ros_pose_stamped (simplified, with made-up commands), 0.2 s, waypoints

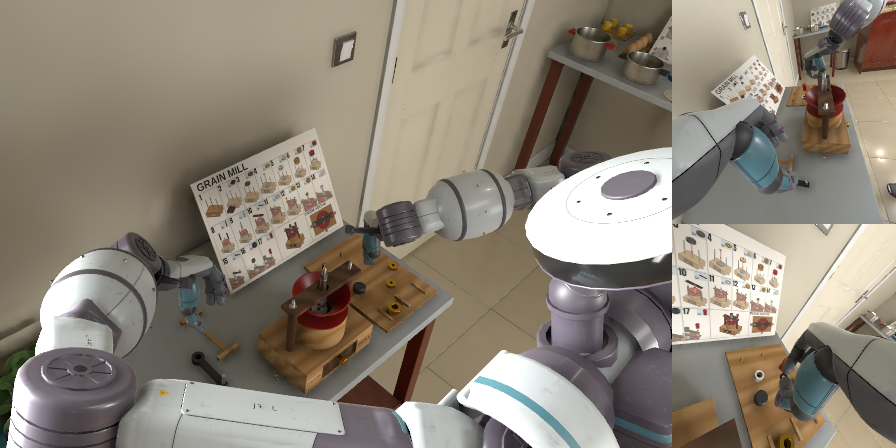R 640 -295 910, 9 0 -100, 67 -74 6, 0, tips 24 42 133, 27 71 136, 9 55 84. L 678 161 1004, -27 -14 -95, -47 89 0, 56, tips 21 -20 153, 30 -97 155, 5 -96 155. Base. Camera -22 675 1992, 47 -59 -65, -72 -69 11
right_pose: {position: {x: 0.6404, y: -0.2948, z: 0.9104}, orientation: {x: 0.931, y: 0.363, z: 0.040, w: 0.018}}
right_gripper: {position: 0.0004}
right_thumb: {thumb_x: 0.0241, thumb_y: 0.0423, thumb_z: 0.1331}
right_index: {index_x: 0.0269, index_y: 0.0714, index_z: 0.1357}
right_middle: {middle_x: 0.0088, middle_y: 0.0547, middle_z: 0.0838}
left_pose: {position: {x: 0.6780, y: 0.1610, z: 1.0044}, orientation: {x: 0.237, y: -0.960, z: 0.038, w: 0.148}}
left_gripper: {position: 0.0563}
left_thumb: {thumb_x: 0.0211, thumb_y: -0.0197, thumb_z: 0.1529}
left_index: {index_x: 0.0296, index_y: -0.0967, index_z: 0.1547}
left_middle: {middle_x: 0.0054, middle_y: -0.0962, middle_z: 0.1546}
base: {forward: 0.0000, left: 0.0000, turn_left: 0.000}

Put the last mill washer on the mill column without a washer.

right_pose: {position: {x: 0.6357, y: -0.2786, z: 0.9264}, orientation: {x: 0.896, y: 0.442, z: 0.041, w: 0.014}}
right_gripper: {position: 0.0000}
right_thumb: {thumb_x: 0.0242, thumb_y: 0.0453, thumb_z: 0.1319}
right_index: {index_x: 0.0269, index_y: 0.0676, index_z: 0.1335}
right_middle: {middle_x: 0.0088, middle_y: 0.0547, middle_z: 0.0836}
left_pose: {position: {x: 0.6781, y: 0.1609, z: 1.0042}, orientation: {x: 0.237, y: -0.960, z: 0.038, w: 0.148}}
left_gripper: {position: 0.0561}
left_thumb: {thumb_x: 0.0211, thumb_y: -0.0194, thumb_z: 0.1529}
left_index: {index_x: 0.0296, index_y: -0.0968, index_z: 0.1547}
left_middle: {middle_x: 0.0055, middle_y: -0.0966, middle_z: 0.1546}
base: {forward: 0.0001, left: 0.0000, turn_left: 0.000}
